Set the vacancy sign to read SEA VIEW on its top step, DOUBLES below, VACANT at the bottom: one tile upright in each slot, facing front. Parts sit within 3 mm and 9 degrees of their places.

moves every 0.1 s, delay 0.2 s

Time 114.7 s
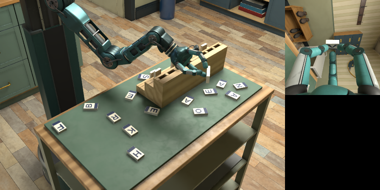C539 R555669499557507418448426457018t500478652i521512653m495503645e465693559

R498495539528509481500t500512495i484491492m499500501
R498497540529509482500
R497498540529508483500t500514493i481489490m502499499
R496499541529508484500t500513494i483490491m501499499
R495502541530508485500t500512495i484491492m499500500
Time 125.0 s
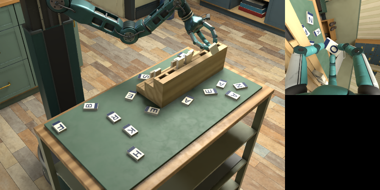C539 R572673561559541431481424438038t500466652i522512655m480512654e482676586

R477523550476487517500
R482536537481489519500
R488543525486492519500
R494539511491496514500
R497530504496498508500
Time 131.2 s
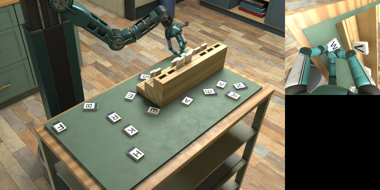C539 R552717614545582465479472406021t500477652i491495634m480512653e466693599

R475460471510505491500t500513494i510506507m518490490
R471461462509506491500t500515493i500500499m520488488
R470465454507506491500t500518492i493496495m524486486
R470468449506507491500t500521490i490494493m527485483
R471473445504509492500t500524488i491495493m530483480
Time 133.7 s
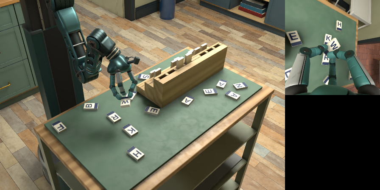C539 R476697484511576436409483463020t500476653i492496637m480511653e432706544

R471539472506507509500
R482536484504504507500t500523488i502501501
R493529494502501503500m529483481
R499517500t500523489m528484482
R500507501500500500500t500517492i506504504m522487487
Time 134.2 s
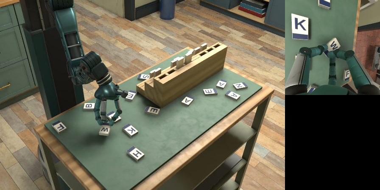C539 R462716470491582443408471473018t500476652i495497639m480511653e427707543

Rt500511495i512507508m515491492
hold
hold
Rt500507497i508504504m510494495
R500499500t500497499i516509505m499501498
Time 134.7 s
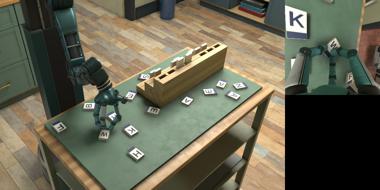C539 R462720470491582443408471472018t500476652i505503646m480511653e427708544

Rt500491500i521512505m492505499
Rt500490500i518510504m490506500
hold
hold
Ri502501500
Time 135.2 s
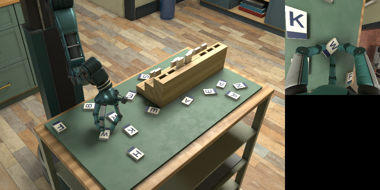C539 R462719470491582443408471472045t500468652i526515652m473515652e427708544

Rt500501500
Rt500501500
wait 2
R500488499
R501476498500502498500
R501468494505509494500
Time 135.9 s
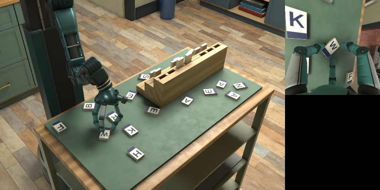C539 R462718470491582443408471472050t500467652i529517652m471517652e427707543

R501470490511517490500
R501478487517523489500
R500490488522525489500
R500496490524525490500
R499499491525524492500
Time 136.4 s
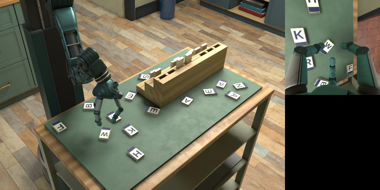C539 R462706466491593466401489497050t500467652i529517652m471517652e431696528

R499500493525524493500
R499502494525525494500
R499504495525525495500
R498508496525524497500
R498517498524523498500
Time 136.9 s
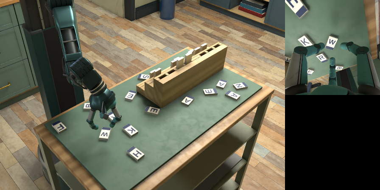C539 R462707463497599514408492537050t500467652i529517652m471517652e430683515

R498526501521520499500
R498530502513512500500
R499528501504505500500
R500518500
hold
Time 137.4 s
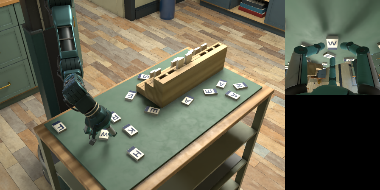C539 R461718464506590542421479557050t500467652i529517652m471517652e427680511

R500501500
hold
Rt500502500i498499500m502499500
R501499501500499500500t500508500i493496500m507496500
Rt500511500i490494500m510494500
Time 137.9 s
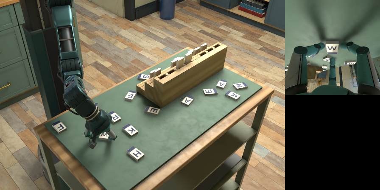C539 R461720464506591541421479558050t500467652i529517652m471517652e427681512

R501499501500499501500t500511500i490494500m510494500
Rt500505500i495497500m505497500
Rt500507498i490494496m508495497
Rt500507497i490494495m508495496
Ri488493495m508495496
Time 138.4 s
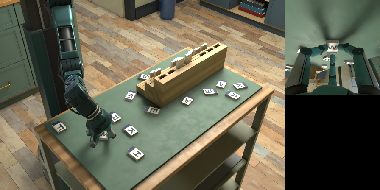C539 R461720464505591541420479557028t500478653i521512653m482511652e427680512

Rt500508496i487493494m506497497
R500499500t500509496i486492493m504498498
R500489500t500510496i485491493m503498498
R502477501498499499500t500511495i484491492m503498498
R509470503492496497500t500512495i483490491m503498498
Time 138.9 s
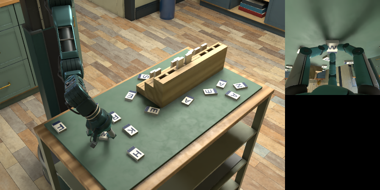C539 R461719464505591542420478557021t500477652i521512653m491505647e427680512

R516469508486493495500i484491492m502499499
R523471513481491494500
R527474517477490493500t500513494i482490490m501499499
R531476522475489493500t500516493i479488489m504498498
R533476526473488492500t500517492i478487487m505497497
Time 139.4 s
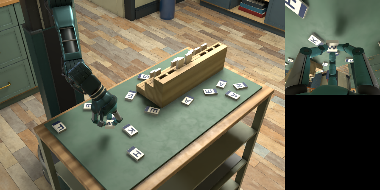C539 R470704468510598517413501549019t500477652i521512653m494504646e431686518

R535475531471487491500i477487487m505497497
R537473535469487490500t500518491i476486486m504498497
R538471539469487490500t500519491i475486485m503498498
R538471543469487489500t500520490i474485484
R537472546470487489500t500521489i473485483m503499498
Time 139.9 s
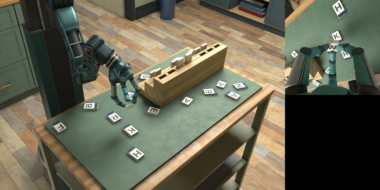C539 R489690484528591469408534519015t500477652i520512653m500500642e437699535

R536474549471487489500t500522489i472484482
R535476552472488490500m503498498
R534481553473488490500t500523488i471483480
R531490552475489492500t500524487i470482479m503498498
R526501548479490495500
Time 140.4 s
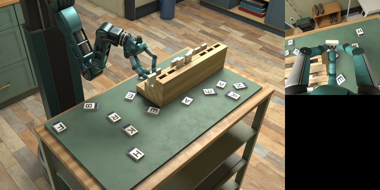C539 R508676509553558438417550476017t500477652i521512653m503498640e437710559

R517513533487493499500t500525486i468482478m502499498
R508521516494496501500t500523488i471483481m499501501
R502516504t500517492i478487487m492505506
Rt500512495i484491492m487508509
R500501500
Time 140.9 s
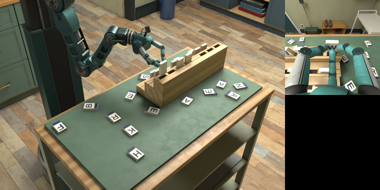C539 R516681523561542433422545457017t500477652i521512653m503498640e428715572

Rm494504504
Rm499501501
R500501500499499501500
R500503501
R500506501
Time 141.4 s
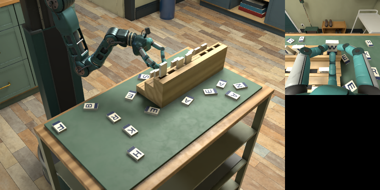C539 R516681523562542434422545456020t500477652i521512653m493504647e427715572

R500507501
R500508500
R500509500
R500509500
R500507500
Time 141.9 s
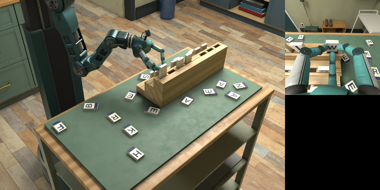C539 R516685524562542434422544456019t500477652i521512653m493504647e424716573

R500504500
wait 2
Rt500510496i486492493m498501500
Rt500502498i495497496m490506503
Rt500493500i505503499m481511506
Rt500489500i509505499m480512505
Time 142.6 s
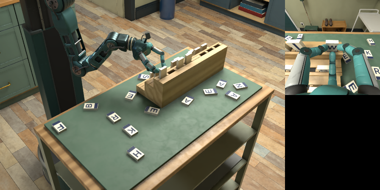C539 R516687524562542434422544456020t500477652i521512653m493504647e423716574

R500500500t500489501i510506501
Rt500494500i506504501
hold
hold
Rt500501500
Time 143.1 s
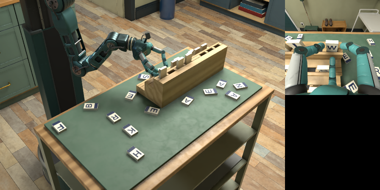C539 R516687524562542434422544456051t500466652i529517652m471517652e423716574

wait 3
R493493507
R486486510499501499500
R478480497497505494500
R473478479495510490500
R467483463494514490500
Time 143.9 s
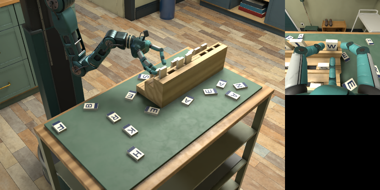C539 R512683526562541433422545456050t500467652i529517653m471517652e421716575

R464490454495517492500
R460496451497518494500
R458497453499517495500
R456497456500517495500
R454497458500517495500
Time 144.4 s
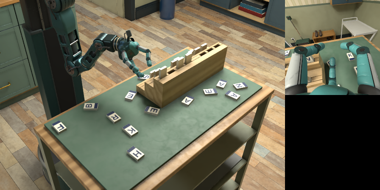C539 R494677505546527416420554473050t500467652i529517653m471517652e414717575

R452497460501517496500
R450497462501516496500
R448496465501516495500
R447496467502516495500
R446494469502516495500
